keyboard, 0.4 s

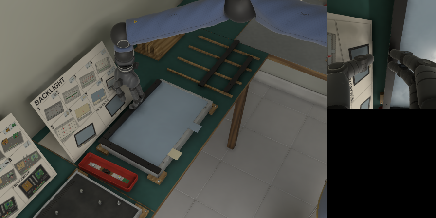R -146 1227 1182, 0 100 0, 84 0 -54, 33, tips 0 -29 176, 15 27 178, -15 27 178. Base. Camera 1304, 0 74 68, 100 0 0

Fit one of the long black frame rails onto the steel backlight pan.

> d1 f9
